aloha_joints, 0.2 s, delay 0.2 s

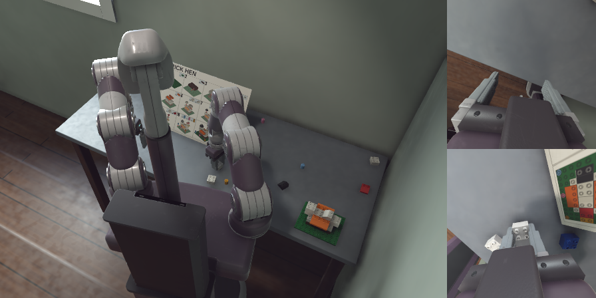R joints -28 43 29 85 -1 23 -32, 421 4 27, 0 -1 -100, 87 -49 0, 30. L joints 27 29 25 100 0 25 -27, 393 360 99, 0 0 -100, 0 -100 0, 94. Torso joints 669. Base. Camera -538 -251 1252, 64 15 -75, 24 -97 0
[0.475, 0.510, 0.445, 1.753, 0.001, 0.435, -0.476, 1.00, -0.493, 0.745, 0.504, 1.491, -0.014, 0.400, -0.557, 0.32, 0.669, 0.000, 0.000, 0.000]

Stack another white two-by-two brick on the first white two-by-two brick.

[0.475, 0.511, 0.444, 1.752, 0.001, 0.435, -0.476, 1.00, -0.365, 0.505, 0.564, 1.727, -0.011, 0.340, -0.719, 0.00, 0.670, 0.000, 0.000, 0.000]
